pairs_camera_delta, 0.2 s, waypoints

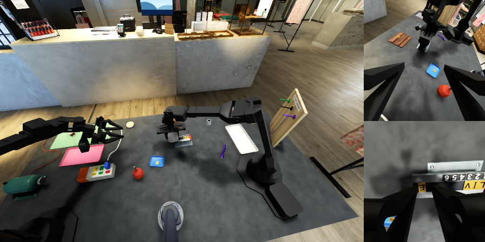R -55 103 752, 2 71 70, 98 -15 12, 23. L -280 54 593, 81 20 55, 41 48 -78, 66. Camera 668, 0 -68 -73

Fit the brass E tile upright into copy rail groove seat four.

R: position x=+3 y=-1 z=+0 rotation rx=+0.1 ry=+0.7 rz=-0.2 grip=+4 | L: position x=+0 y=+0 z=+0 rotation rx=+0.0 ry=-0.1 rz=-0.1
